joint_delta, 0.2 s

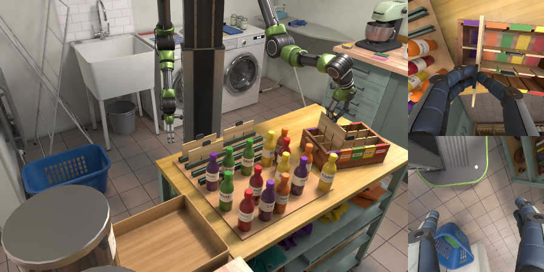R joints 3 -24 64 -2 -74 -1, 99 -224 696, 9 0 -100, 100 -1 9, 126, tips 0 -75 146, 12 74 147, -12 74 147. L joints 19 33 67 -31 -90 -107, 628 451 1069, 2 -13 -99, -7 99 -13, 0, tips 0 7 144, 12 -9 146, -12 -8 146. Torso joints 829. Base. Camera 1658 -284 1731, -82 14 -56, 16 99 1

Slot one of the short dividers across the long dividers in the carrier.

Ri500500500m500500500 L500499484500515509500t500481490i500518491m500519491 B500500500
